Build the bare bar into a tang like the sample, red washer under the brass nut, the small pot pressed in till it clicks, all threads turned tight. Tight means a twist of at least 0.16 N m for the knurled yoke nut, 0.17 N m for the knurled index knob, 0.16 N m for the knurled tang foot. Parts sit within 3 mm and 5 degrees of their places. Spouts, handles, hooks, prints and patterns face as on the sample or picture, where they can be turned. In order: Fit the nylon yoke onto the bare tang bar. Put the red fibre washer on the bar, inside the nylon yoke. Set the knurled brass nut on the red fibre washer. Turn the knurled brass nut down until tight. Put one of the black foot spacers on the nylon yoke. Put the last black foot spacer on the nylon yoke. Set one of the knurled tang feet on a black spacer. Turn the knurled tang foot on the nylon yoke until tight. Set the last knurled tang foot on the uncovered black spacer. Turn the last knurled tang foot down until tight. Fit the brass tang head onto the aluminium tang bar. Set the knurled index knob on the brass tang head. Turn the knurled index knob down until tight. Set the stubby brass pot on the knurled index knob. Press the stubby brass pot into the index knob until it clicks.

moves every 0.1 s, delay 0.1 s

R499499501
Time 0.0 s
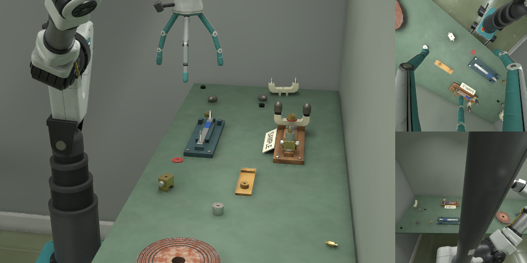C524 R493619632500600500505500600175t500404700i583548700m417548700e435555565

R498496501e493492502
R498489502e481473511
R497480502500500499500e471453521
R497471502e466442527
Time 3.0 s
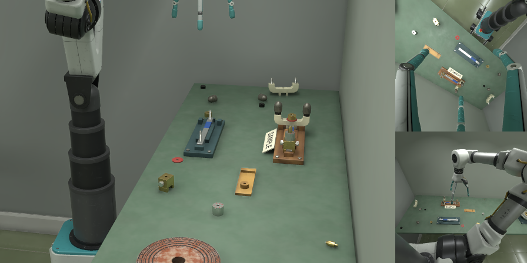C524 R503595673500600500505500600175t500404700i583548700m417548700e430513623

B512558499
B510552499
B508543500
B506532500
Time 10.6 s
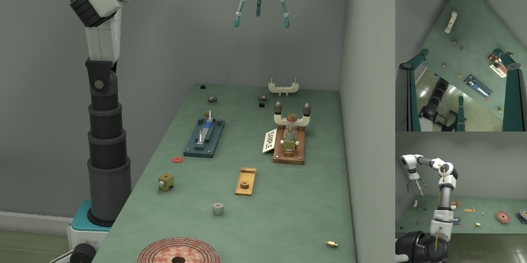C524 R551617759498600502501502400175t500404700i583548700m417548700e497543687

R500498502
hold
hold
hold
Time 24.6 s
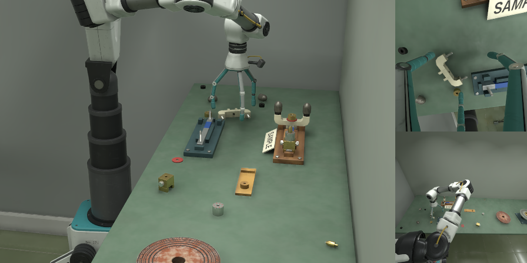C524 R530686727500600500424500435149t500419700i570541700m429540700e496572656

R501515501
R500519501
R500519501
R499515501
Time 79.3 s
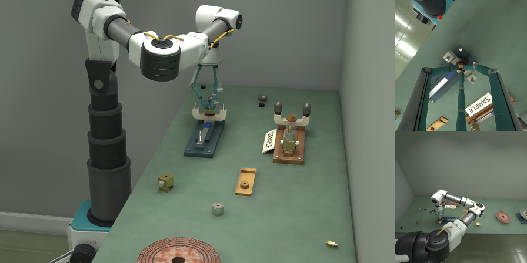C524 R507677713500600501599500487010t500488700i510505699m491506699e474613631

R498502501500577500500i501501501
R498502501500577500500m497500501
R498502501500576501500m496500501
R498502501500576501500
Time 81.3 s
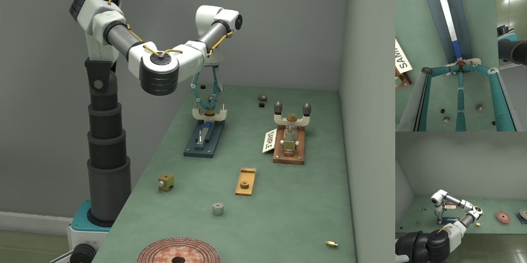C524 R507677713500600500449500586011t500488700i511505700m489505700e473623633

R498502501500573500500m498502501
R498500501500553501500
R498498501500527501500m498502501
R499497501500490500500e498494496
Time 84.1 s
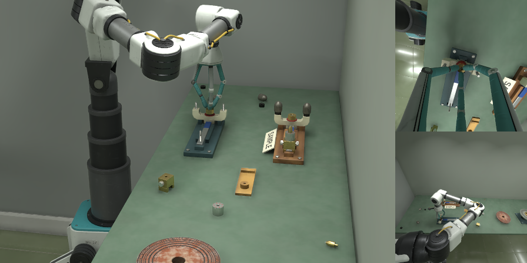C524 R507677713500600500595500468011t500488700i510506699m489506700e474612631

R499499502500424500500
R500499501500424500500
R499499501500428500500
R499501501500447500500
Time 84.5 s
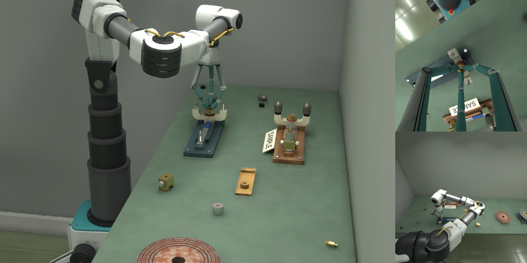C524 R507677713500600500587500549011t500488700i510506699m489506700e475610631

R499503501
R499503501
hold
hold
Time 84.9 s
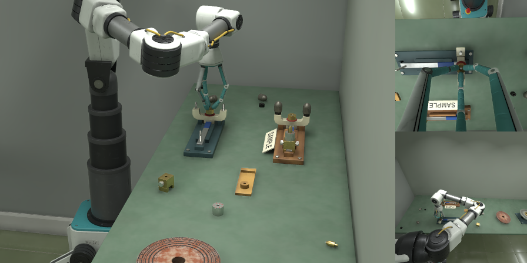C524 R507678713500600500565500576011t500488700i510506699m490505699e475610631

hold
R499502501500523500500
R499502501500546500500
R499502501500566500500m500501501e497503499
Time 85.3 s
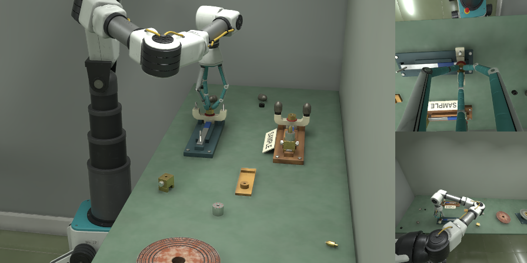C524 R507678713500600501572500570011t500488700i511506699m490506699e475610631

R499502501500574500500
R499502501500576500500t500501499
R498502501500577500500
R498502501500577501500
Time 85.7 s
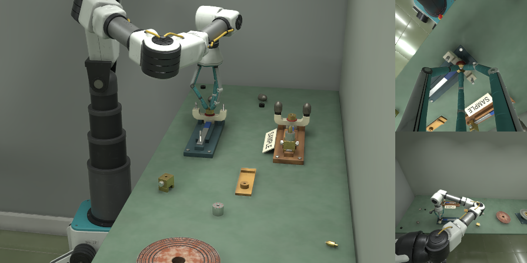C524 R507678713501600500600499500011t500488700i511506699m490506699e474611631

R498502501500577501500m499501501
R499502501500577500500i498500500
R499502501500577500500
R499501502500578500500
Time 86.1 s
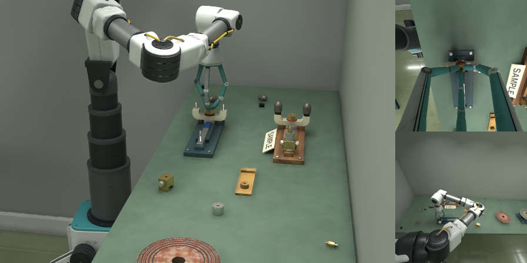C524 R507678713500600500567500426011t500488699i511506700m491506699e474613631

R499502501500578500500t500500501i498499500m498501502
R499502501500577500500i497499500e496505498
R499502501500577500500
R498502501500577500500i497499499m497501501
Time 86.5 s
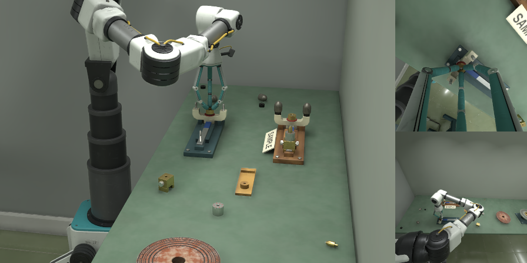C524 R507678713500600500490500400011t500488700i511506700m491506699e474616632

R498502501500578500500
R498502501500578500500
R498502501500577500500m497501502
R498502502500577500500t500500499i497499499
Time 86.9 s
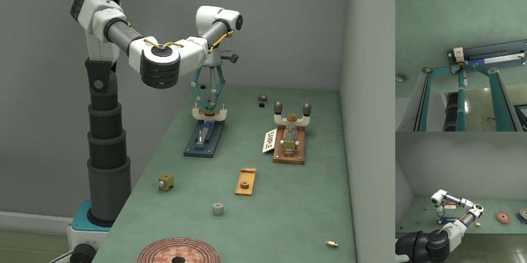C524 R507678713500600500419500441011t500488700i511506700m490506699e474618632

R499502502500577500500
R499502502500577500500
R499502501500577500500m496502502
R499502501500577500500t500501500i496499498
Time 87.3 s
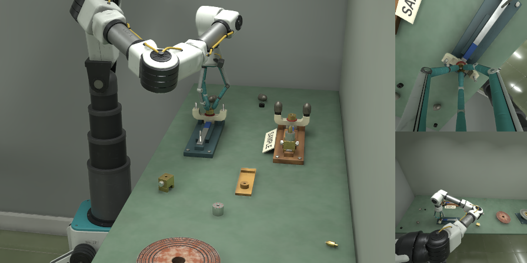C524 R507678713500600500402500520011t500488699i511506700m491505699e473621633

R499502501499577501500e497508501
R499502502499578501500e498501498
R499502502500578501500e498496497
R499502501500578500500m496503502
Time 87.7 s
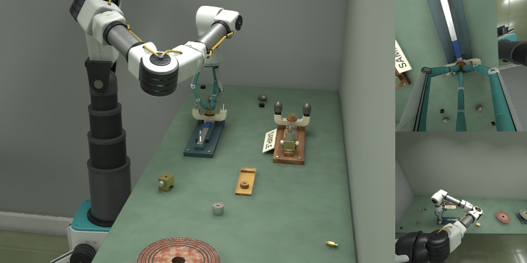C524 R507678713500600500449500586009t500488699i509505699m490505699e473623633

R499502501500573500500i501501501
R499499501500554500500i502501501
R499497502500528501500i502501501
R499497501500491500500
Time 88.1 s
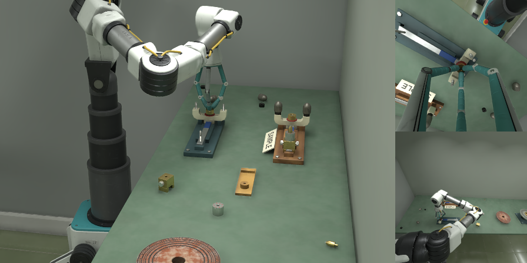C524 R507678713500600500518499598010t500488699i509506699m490506700e472623633

R499498501500459500500
R499498501500438500500i501500500m501499499
R498498501499429500500m503498498
R499499502499426500500e501488496
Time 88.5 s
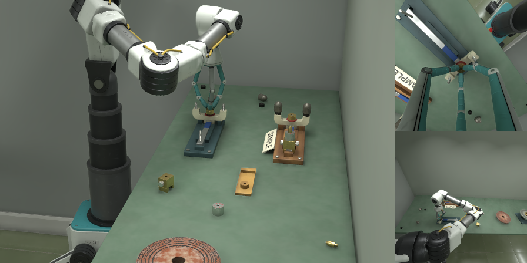C524 R507677713500600501478499598012t500488699i510506699m487507700e473623633

R499499501500424500500
R499499501500424500500
R499499501500424500500
R499499501500424500500
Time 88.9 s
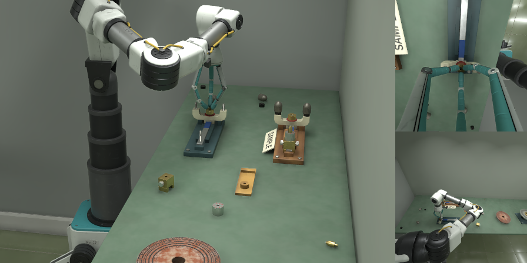C524 R507677713499600500413500550011t500488699i510506699m489506699e474619633

R499499501500424500500
R499499501500424500500
R499499501500424500500
R499499501500424499500
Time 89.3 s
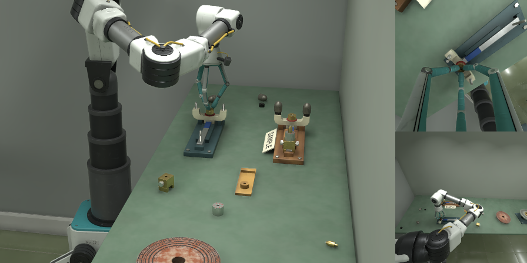C524 R507677713499600500405499469011t500488699i510506699m489506699e474617632

R499499501500424499500
R499499501500424500500e498490495
R499499501500424500500
R499499502500424500500
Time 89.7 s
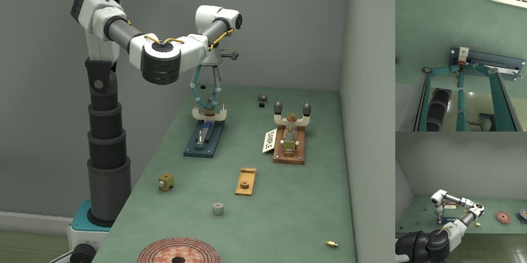C524 R507678712500600500459500409011t500488699i510506699m489506699e474615632

R499499502500424500500
R499499501500424500500
R499498501500424500500
R499499501500424500500
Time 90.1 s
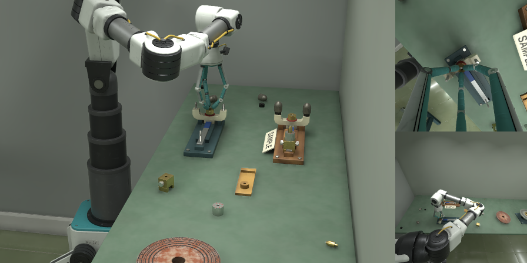C524 R507677713500600500540500408011t500488699i510506699m489506699e475612631

R499499501500424500500
R499499501500424500500
R499499501500424500500e498491497
R499499501500424500500
